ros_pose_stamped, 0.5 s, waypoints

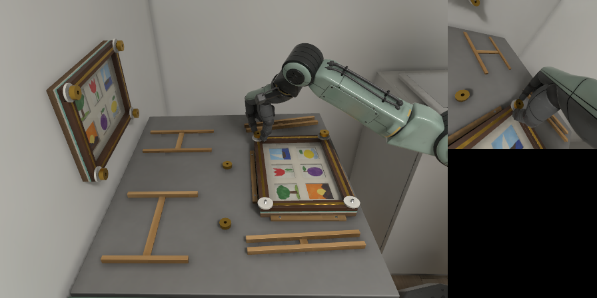R 694 214 833, 2 -1 -100, 97 -23 2, 15, tips 21 31 148, 21 77 150, 8 54 84, -14 50 75. Base. Camera 186 765 1306, 63 -52 -58, -66 -75 -4
pose: {position: {x: 0.6936, y: 0.2141, z: 0.8330}, orientation: {x: 0.784, y: 0.620, z: 0.006, w: 0.011}}
gripper: {position: 0.0149}
thumb: {thumb_x: 0.0214, thumb_y: 0.0315, thumb_z: 0.1483}
index: {index_x: 0.0209, index_y: 0.0772, index_z: 0.1499}
middle: {middle_x: 0.0083, middle_y: 0.0538, middle_z: 0.0840}
ring: {ring_x: -0.0135, ring_y: 0.0496, ring_z: 0.0750}
base: {forward: 0.0000, left: 0.0000, turn_left: 0.000}

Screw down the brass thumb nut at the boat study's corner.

pose: {position: {x: 0.6937, y: 0.2139, z: 0.8329}, orientation: {x: 0.785, y: 0.620, z: 0.006, w: 0.011}}
gripper: {position: 0.0000}
thumb: {thumb_x: 0.0054, thumb_y: 0.0434, thumb_z: 0.1476}
index: {index_x: 0.0364, index_y: 0.0652, index_z: 0.1487}
middle: {middle_x: 0.0083, middle_y: 0.0538, middle_z: 0.0836}
ring: {ring_x: -0.0135, ring_y: 0.0500, ring_z: 0.0747}
